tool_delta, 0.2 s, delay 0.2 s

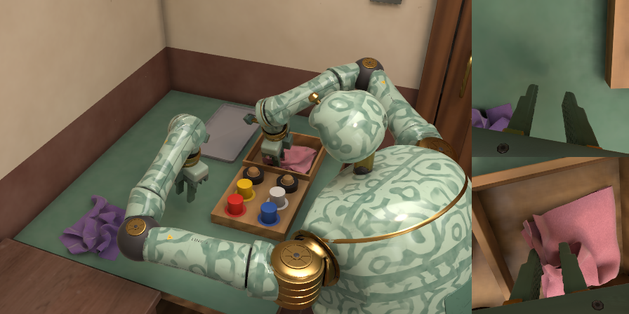R 100 912 1221, 11 95 30, 37 -32 87, 22. L -153 881 1038, -11 99 10, 74 15 -66, 30. Base. Camera 955, -2 59 80, 100 3 0

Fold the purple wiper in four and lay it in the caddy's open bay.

R500496496509500500500 L500500500 B500500500
